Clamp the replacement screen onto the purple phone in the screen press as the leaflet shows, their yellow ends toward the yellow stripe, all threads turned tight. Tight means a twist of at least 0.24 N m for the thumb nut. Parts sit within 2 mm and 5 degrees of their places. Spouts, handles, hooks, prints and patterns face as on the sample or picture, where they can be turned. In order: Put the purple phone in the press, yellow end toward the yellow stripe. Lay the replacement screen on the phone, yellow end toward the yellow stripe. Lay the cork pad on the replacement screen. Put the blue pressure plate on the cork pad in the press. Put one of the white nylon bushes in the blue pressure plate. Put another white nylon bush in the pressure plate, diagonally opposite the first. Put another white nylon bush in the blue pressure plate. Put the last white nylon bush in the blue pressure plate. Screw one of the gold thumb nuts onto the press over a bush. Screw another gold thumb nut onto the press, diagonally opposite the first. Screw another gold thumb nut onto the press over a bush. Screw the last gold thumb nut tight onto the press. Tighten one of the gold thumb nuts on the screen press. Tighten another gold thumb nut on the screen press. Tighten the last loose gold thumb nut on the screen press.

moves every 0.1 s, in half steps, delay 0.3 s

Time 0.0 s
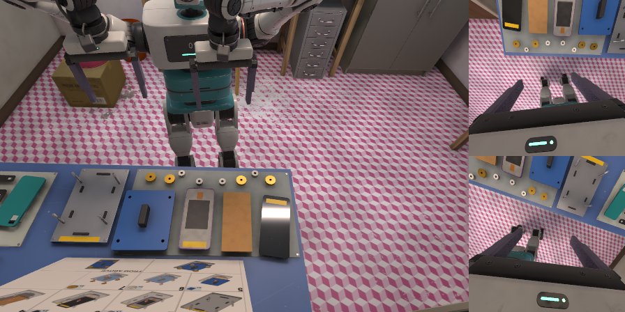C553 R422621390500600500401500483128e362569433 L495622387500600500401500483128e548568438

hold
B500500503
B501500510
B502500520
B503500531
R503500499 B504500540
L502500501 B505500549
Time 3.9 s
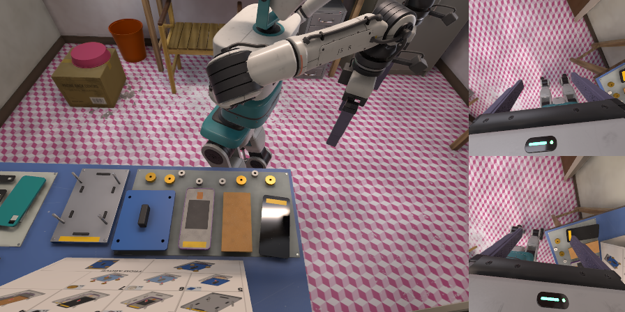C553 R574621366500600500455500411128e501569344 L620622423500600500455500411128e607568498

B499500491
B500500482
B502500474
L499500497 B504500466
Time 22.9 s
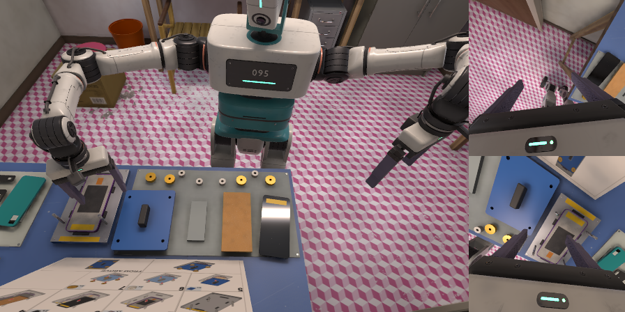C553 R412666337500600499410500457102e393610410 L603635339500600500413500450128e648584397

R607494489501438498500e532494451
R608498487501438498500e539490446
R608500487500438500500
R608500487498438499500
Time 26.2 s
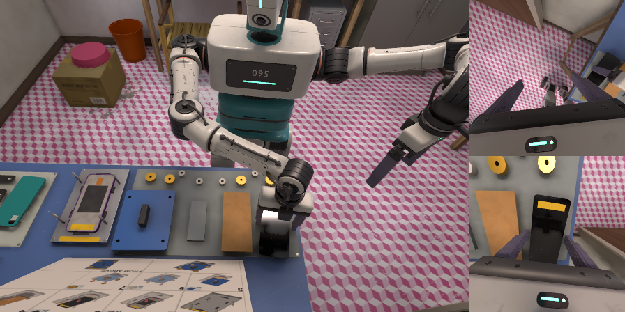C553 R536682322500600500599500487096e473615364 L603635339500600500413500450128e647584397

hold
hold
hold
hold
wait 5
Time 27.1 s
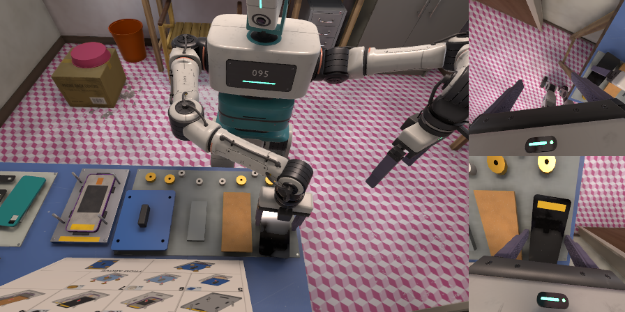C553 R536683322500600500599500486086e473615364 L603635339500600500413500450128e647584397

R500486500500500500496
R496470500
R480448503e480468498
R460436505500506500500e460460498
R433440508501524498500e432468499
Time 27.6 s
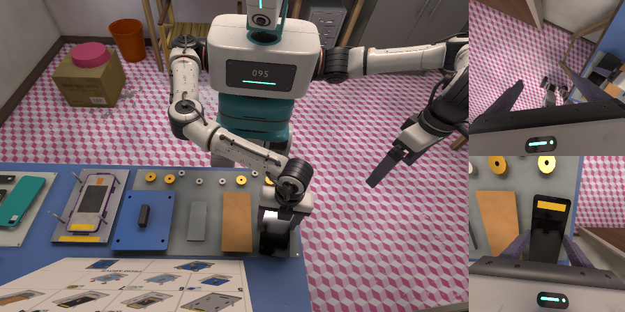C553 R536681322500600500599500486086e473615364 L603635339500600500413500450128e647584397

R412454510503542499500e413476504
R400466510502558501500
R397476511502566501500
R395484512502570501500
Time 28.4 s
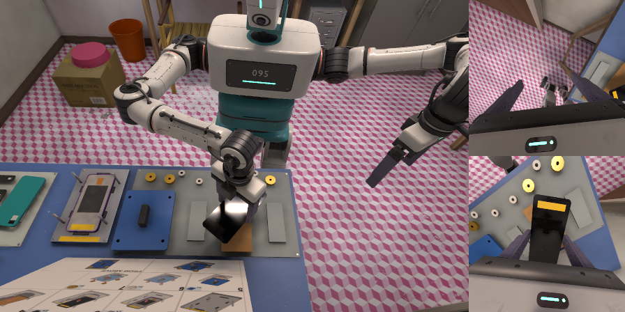C553 R502664326500600499573499432085e442605367 L603635339500600500413500450128e647584397

R395500512500570500500
R393500511500570500500
R395500512502570501500e437498552
R395498512502570501500e443496553
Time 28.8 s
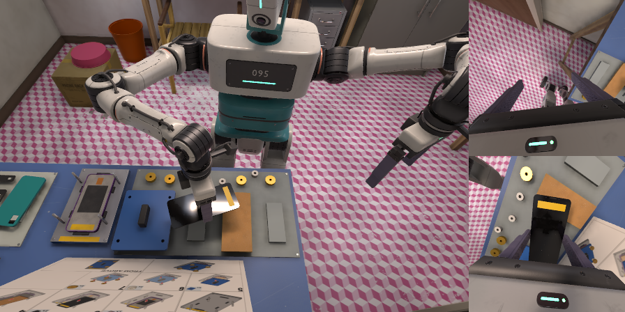C553 R479663329500600500528500404085e424605375 L603635339500600500413500450128e648584397

R395498512502570501500e446500555
R395500512502570501500
R395500512499570502500
R395500512499568502500
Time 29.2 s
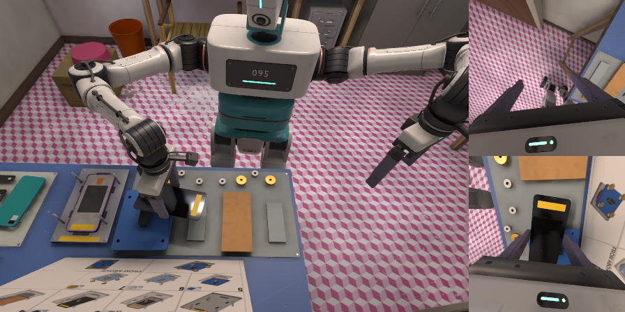C553 R459663331501600500482500402085e409605387 L603635339500600500413500450128e647584397

R395500512500568500500
R396500510502570501500
R394500509502570501500e477500545
R395498512499570502500e480498539
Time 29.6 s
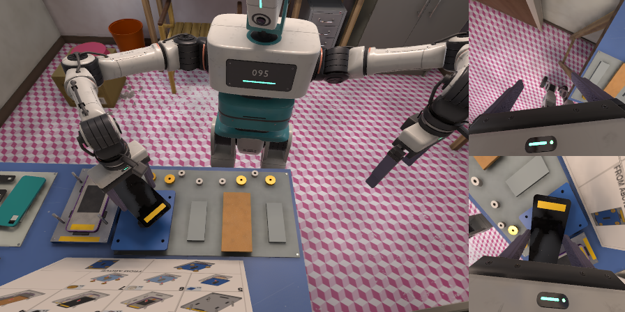C553 R433663335500600500430500429085e399607399 L603635339500600500413500450128e648584397

R396500513499568502500e483502534
R405510511500556500500
R415526508500542500500
R446548506501524503500
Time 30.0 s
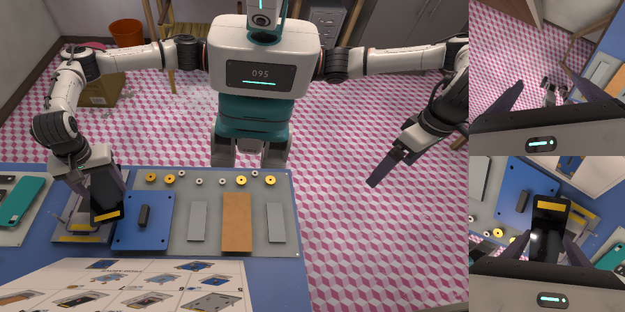C553 R410663337500600500403500475085e394608409 L603634339500600500413500450128e647584397

R475566504
R494558499
R501540498
R502518501
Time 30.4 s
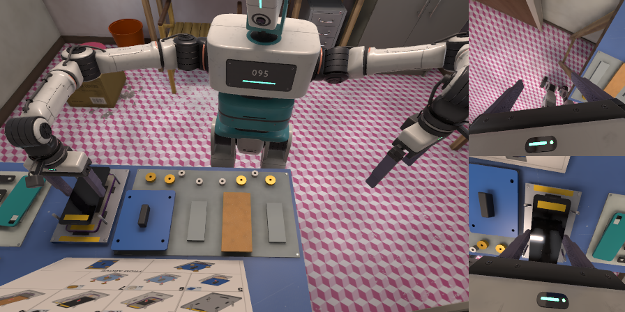C553 R395671339500600500400500502085e392610413 L603635339500600500413500450128e648584397

hold
hold
hold
R501500498
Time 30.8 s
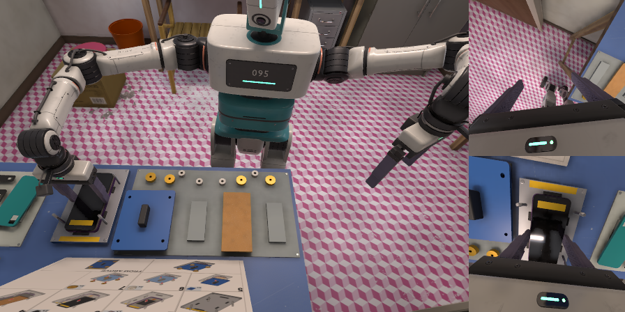C553 R394678339500600500400500501085e391613414 L603635339500600500413500450128e648584397

hold
R501500498
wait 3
R500502500
R500506500
R500506500
R500506500
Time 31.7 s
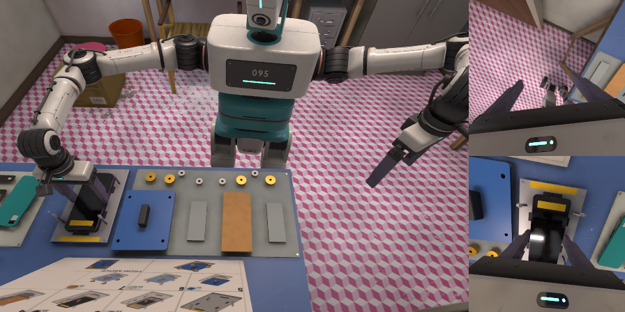C553 R395678339500600500400500501085e391613414 L603635339500600500413500450128e647584397

R502504501
R502504501
hold
hold
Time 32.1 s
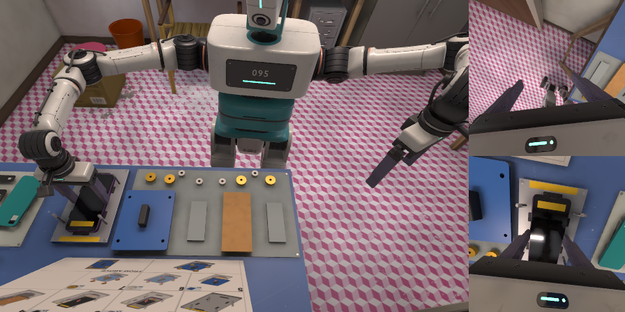C553 R395680339500600500400500501085e391614414 L603635339500600500413500450128e647584397

hold
hold
R500502500500500500511
hold
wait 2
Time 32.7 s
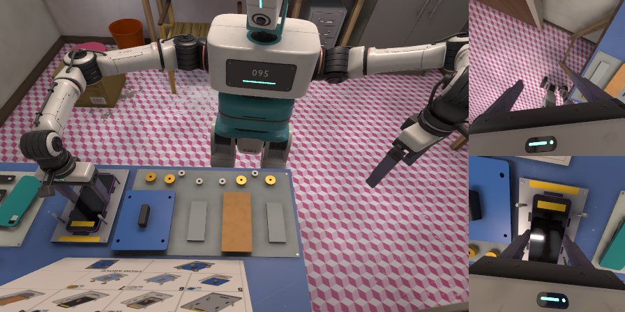C553 R395680339500600500400500501085e391614414 L603635339500600500413500450128e647584397

hold
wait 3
R497498501
hold
hold
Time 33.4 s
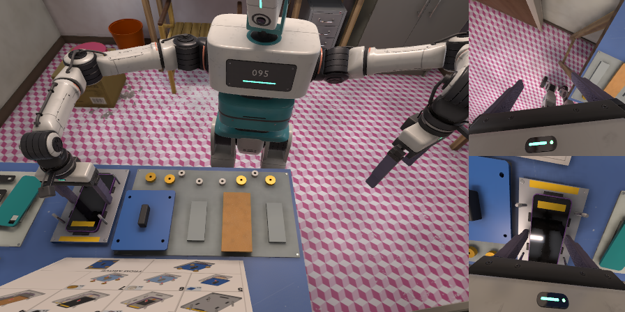C553 R395680339500600500400500501096e391614414 L603635339500600500413500450128e647584397

hold
R502486501
R507472499
R523456497
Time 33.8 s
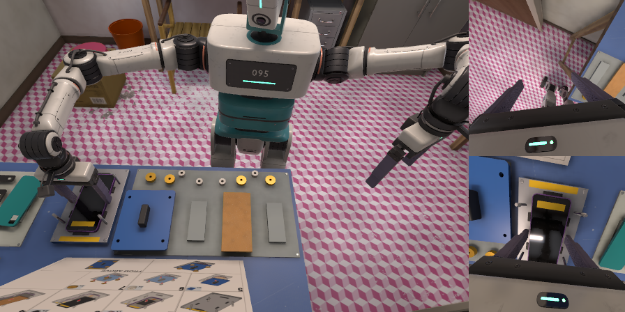C553 R395680339500600500400500501096e391614414 L603635339500600500413500450128e647584397

R542446494e506476490
R568452493
R588462490
R598474489
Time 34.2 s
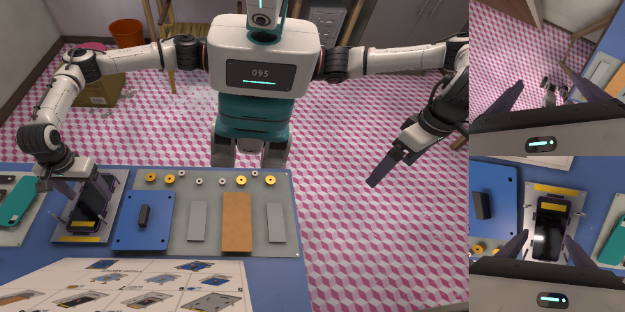C553 R398673338500600500400500501096e391612414 L603635339500600500413500450128e647584397

R603480489
R604488487
R604492487e528486454
R604496490
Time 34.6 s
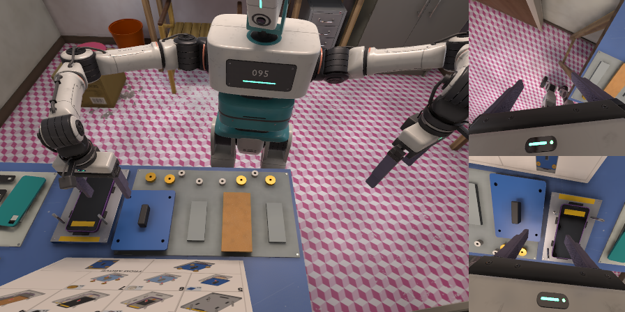C553 R417665336499600500400499501096e394609408 L603635339500600500413500450128e647584397

R604496490
R604498487
R604500487
R605502488e550490448
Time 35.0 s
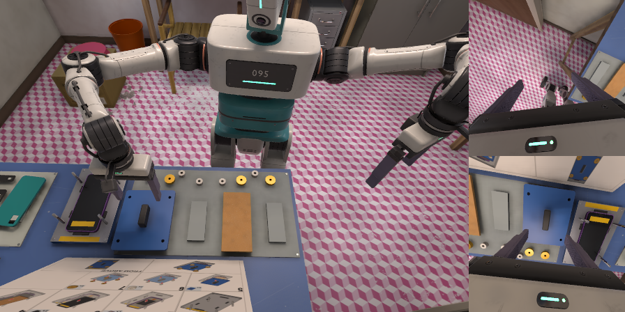C553 R440664334499600500400499501096e400606398 L603635339500600500413500450128e647584397

R605502488e557486447
R604504487
R604506487
R603510489
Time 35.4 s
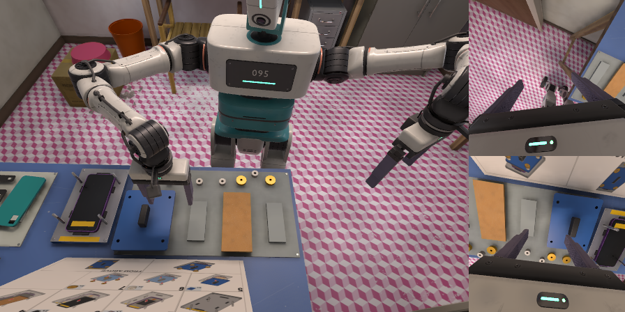C553 R463664331499600500400499501096e410605386 L603634339500600500413500451128e647584397

R601514488
R599522487e573500463
R595532489
R578542491
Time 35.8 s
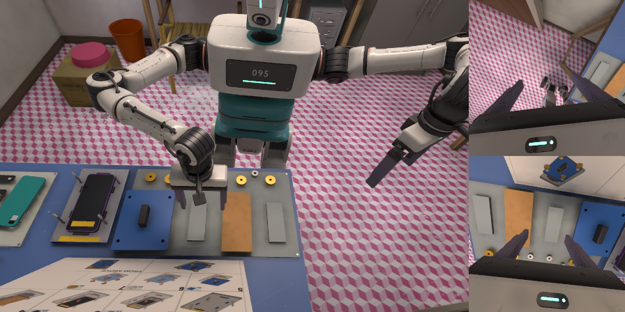C553 R485665328500600500400500501096e424604375 L603635339500600500413500450128e647584397

R557550493
R530546496
R512534500
R501518498
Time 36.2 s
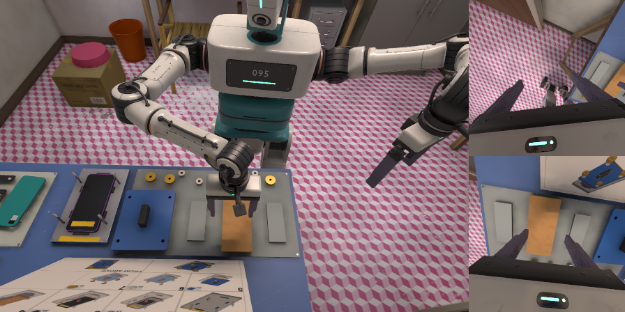C553 R504673326499600500400499501096e440606367 L603635339500600500413500450128e647584397

hold
hold
hold
R500502500
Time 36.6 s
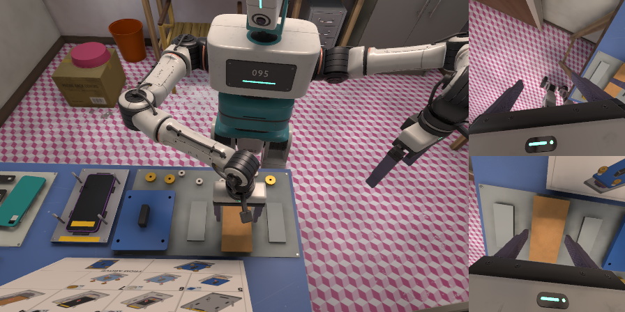C553 R507679325500600500400500501096e444610366 L603635339500600500413500451128e647584397

R500506500
R500512500
R500514500
R500512500
R500508500
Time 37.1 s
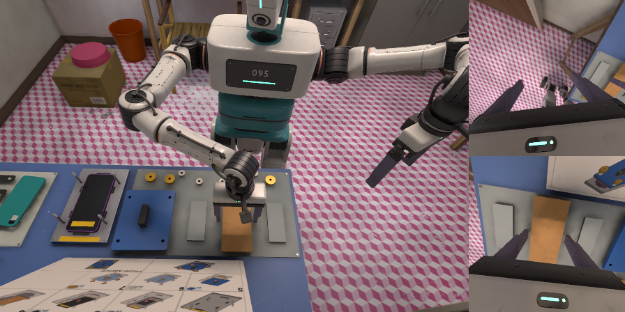C553 R507680325500600500400500501096e443610366 L603635339500600500413500450128e647584397

hold
hold
R500500500500500500487
hold
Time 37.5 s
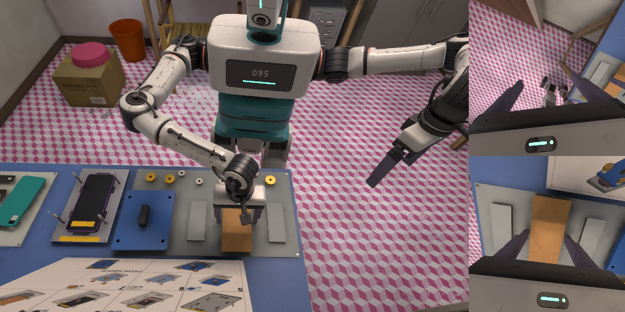C553 R507682325500600500400500501096e443612366 L603635339500600500413500450128e647584397

hold
hold
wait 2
R500500500500500500496
hold
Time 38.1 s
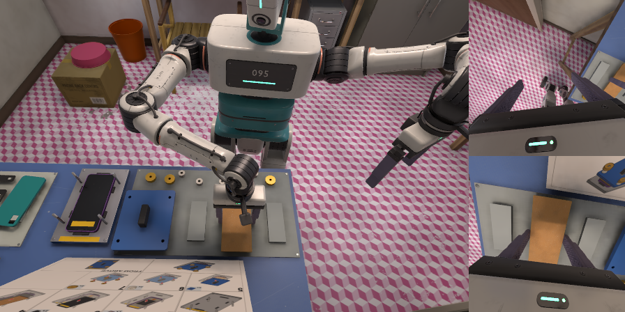C553 R507682325500600500400500501086e443612366 L603635339500600500413500450128e647584397

hold
R500486500
R496468503
R480448503
R459438504e467464514
R433440508
R412452510
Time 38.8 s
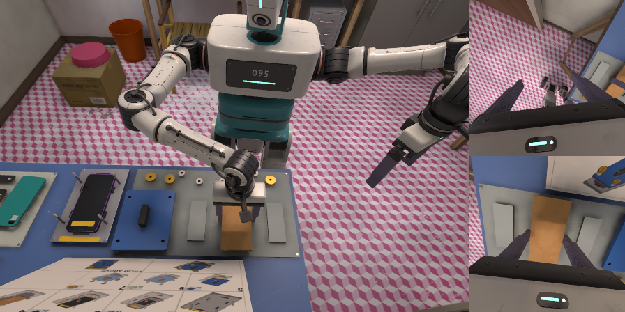C553 R506678326500600500400500501086e443610366 L603635339500600500413500450128e647584397

R397466511
R392476513
R392484513e424496549
R390490512e429498552
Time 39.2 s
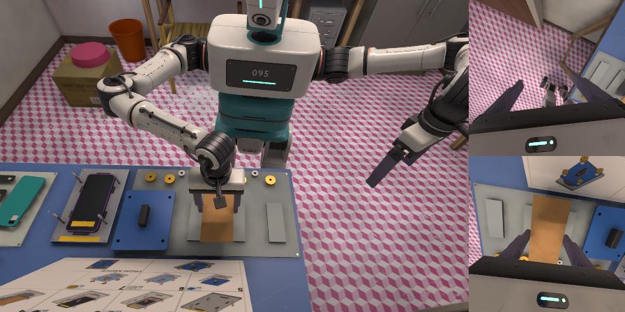C553 R490666327500600499400500501086e432604371 L603635339500600500413500450128e647584397

R389494514e436502553
R389498514e438508557
R390500512e446508555
R390500512e454504554
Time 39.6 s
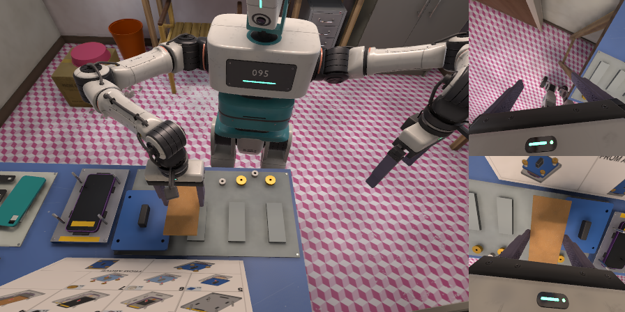C553 R466663330500600500400500501086e415604382 L603635339500600500413500450128e648584397

R389500514
R389500514
R388500511
R388500511
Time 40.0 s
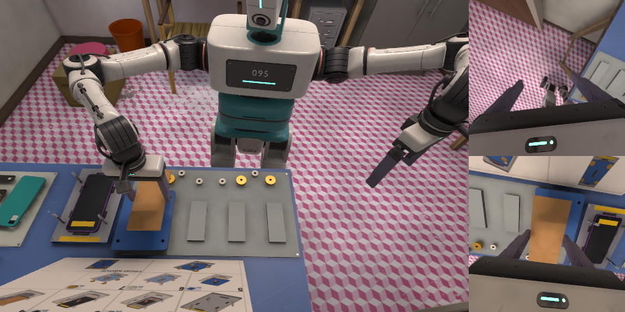C553 R442663333501600500400501501086e403605394 L603635339500600500413500450128e648584397

R390500512
R392502513
R397508511e486504529
R407520510e489504524
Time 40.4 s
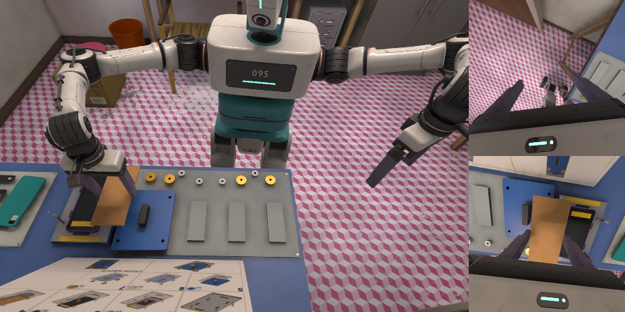C553 R418663336501600500400501501086e395608405 L603635339500600500413500450128e647584397

R439546507e492508518
R470568504
R491560500
R498542499
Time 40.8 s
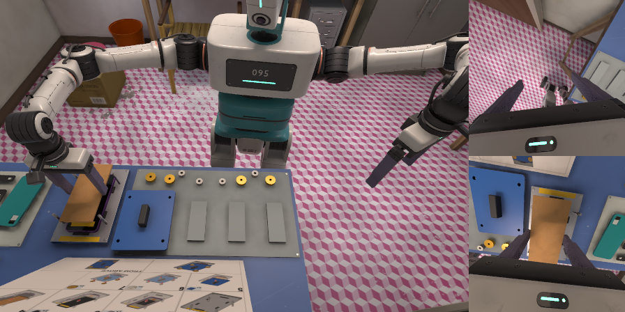C553 R397666339501600500400501501086e392609412 L603634339500600500413500451128e648584397

R500520500
R502506501
hold
hold
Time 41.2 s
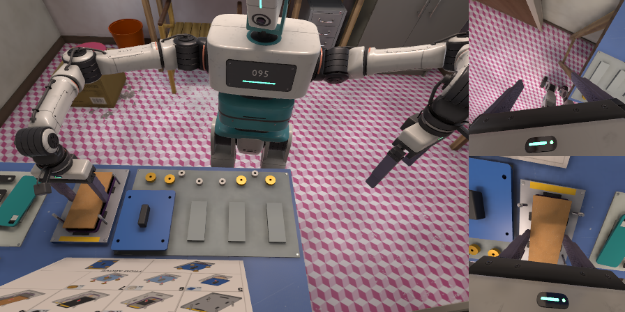C553 R394678339500600500400500501086e391612414 L603635339500600500413500450128e647584397

R501502498
R501506498
R501506498
R500504500
R500504500
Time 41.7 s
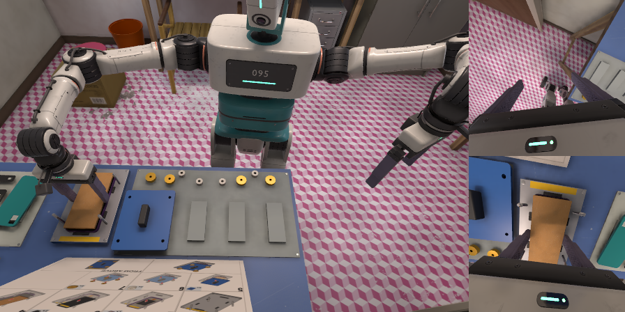C553 R395678339500600500400500501086e391612414 L603635339500600500413500450128e647584397

hold
R500502500
hold
hold
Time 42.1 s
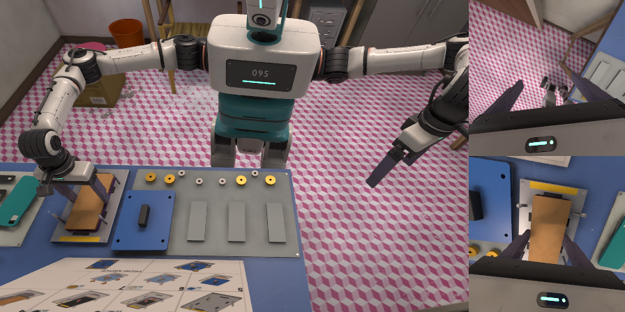C553 R395679339500600500400500501086e391613414 L603635339500600500413500450128e647584397

R500502500500500500510
hold
hold
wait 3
R500486500
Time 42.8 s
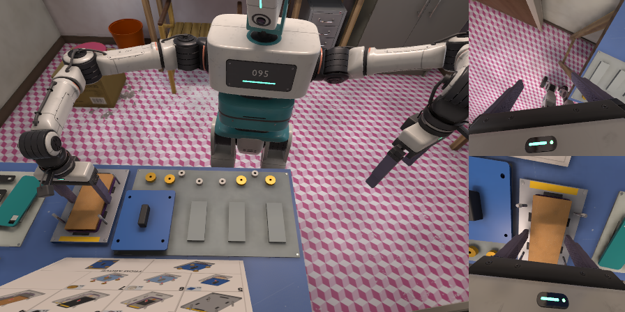C553 R395679339500600500400500501096e391613414 L603635339500600500413500450128e647584397

R503472499
R508458498
R519450495
R534452489
R547458485500498500460
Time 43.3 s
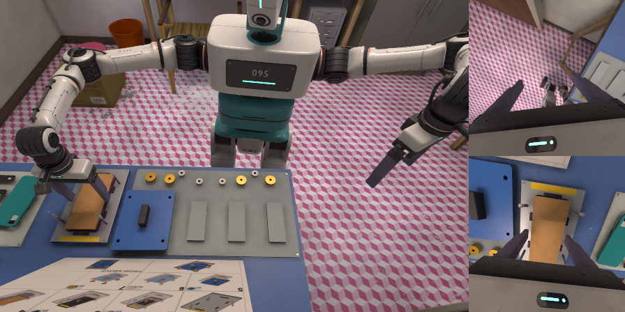C553 R395675339500600500400500501096e391612414 L603635339500600500413500450128e647584397

R563470482500498500460
R576480479500500500460
R587488475e523486455
R594496472501498498500e527488451
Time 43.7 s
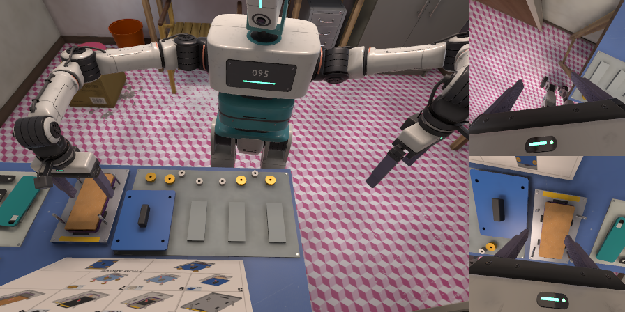C553 R402666336500600500400500500096e393610411 L603635339500600500413500450128e647584397

R595506470501498498460e530494450
R591514473500500500473e532500451
R576522479e528498463
R556530486e519508474
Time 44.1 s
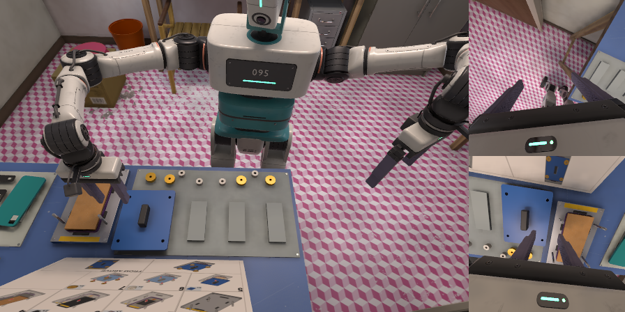C553 R423664330500600500400500500056e397607402 L603635339500600500413500451128e648584397

R530530492499498497500e511510485
R512528495
R503518499
hold
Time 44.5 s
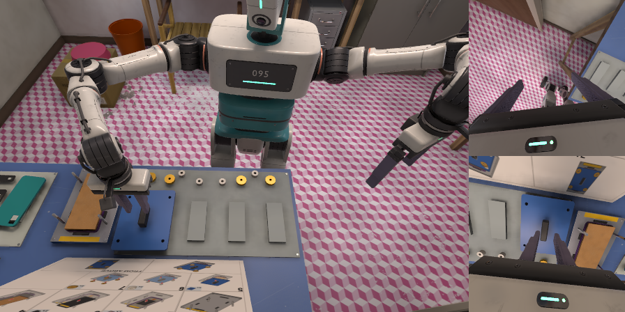C553 R438669326499600500400499500031e403607393 L603634339500600500413500450128e647584397

hold
hold
R500506500
R500514500
R500520500
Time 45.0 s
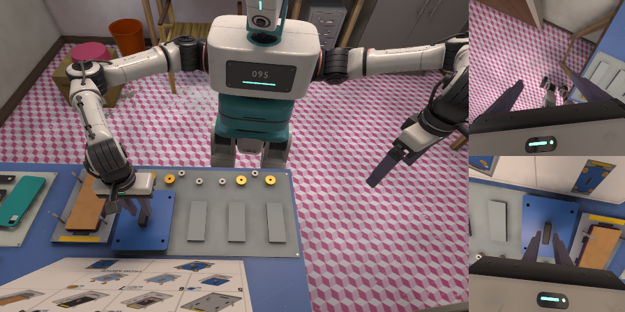C553 R438672326500600500400500499031e404609393 L603634339500600500413500450128e647585397

R500522500
R500520500
R500516500
hold
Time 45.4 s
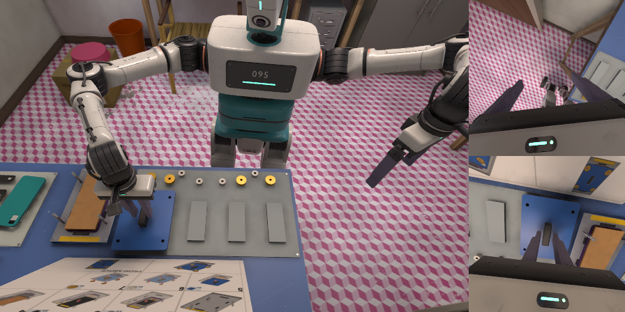C553 R438674326500600500400500499031e403610392 L603635339500600500413500450128e647585397

hold
R500500500500500500485
hold
hold
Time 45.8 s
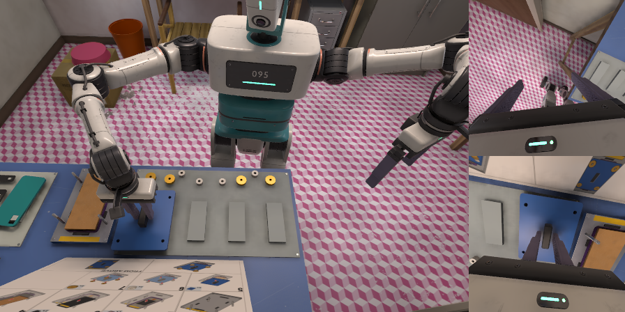C553 R438678326500600500400500499031e403611392 L603635339500600500413500450128e647585397

hold
hold
R500500500500500500494
hold
hold
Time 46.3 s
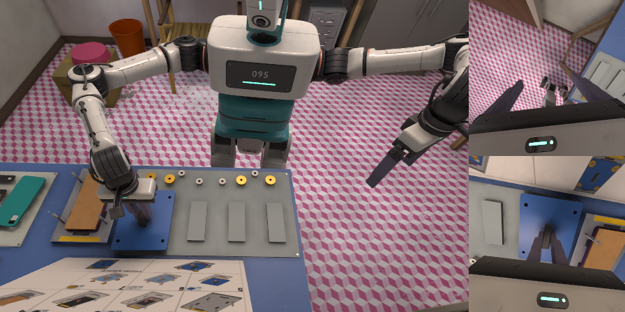C553 R438678326500600500400500499019e403611392 L603635339500600500413500450128e647585397

R500486500
R498472499
R495452502
R486440504
R475440509
R464448512
R450458516
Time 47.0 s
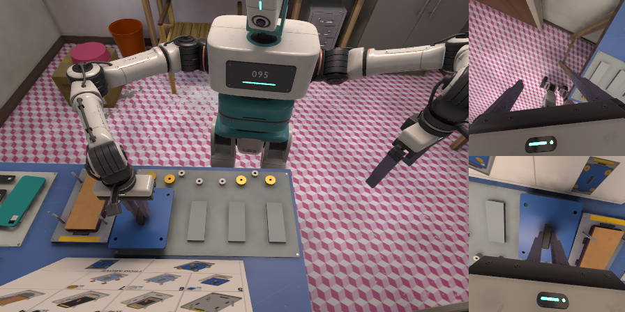C553 R438672326500600500400500499019e403609393 L603635339500600500413500450128e647585397

R440468517500502500500e480484532
R428480522
R420488524
R412496526
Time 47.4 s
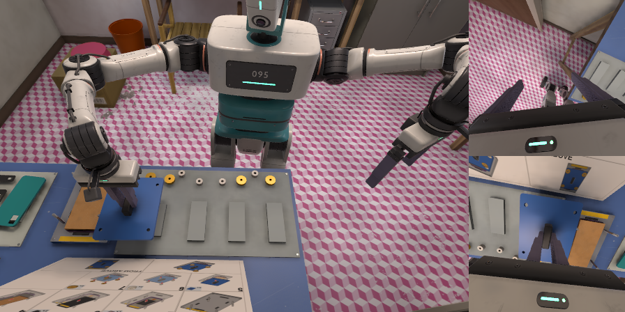C553 R430661328500600500400500499019e401606397 L603635339500600500413500450128e647585397

R406500528501502503500
R409504527
R420508524
R445512517
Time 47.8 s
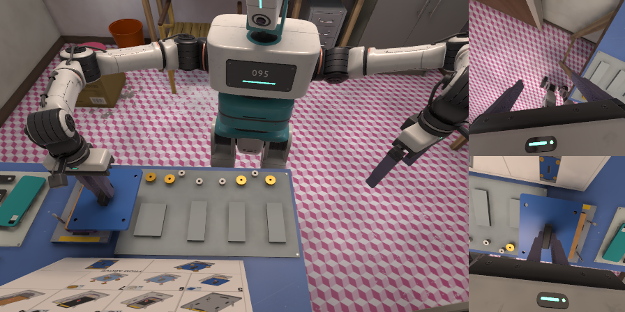C553 R413658333501600500400501500019e396606405 L603635339500600500413500451128e647584397

R469512510
R488508505
hold
hold
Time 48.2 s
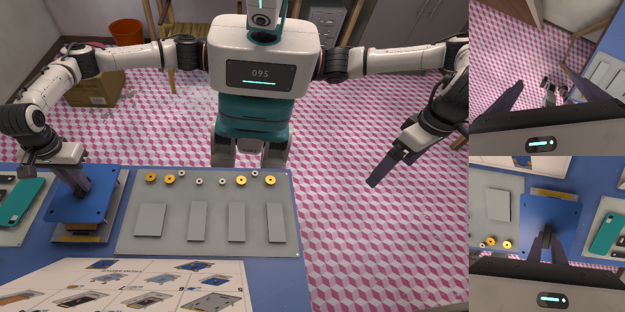C553 R396660339500600500400500501019e392608412 L603635339500600500413500450128e647584397

hold
R501502498
R501504498
R500508500
R500512500
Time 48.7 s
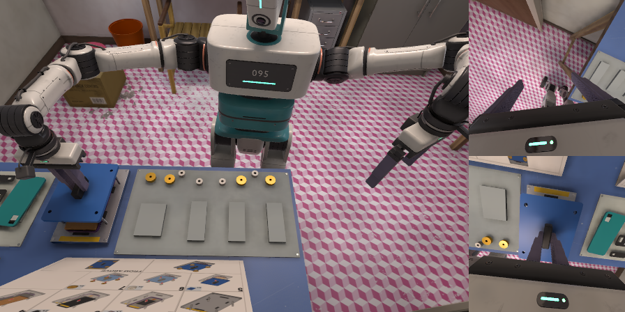C553 R395661339500600500400500501019e392608413 L603635339500600500413500450128e647584397

R500518500
R500522500
R500526500
R500526500
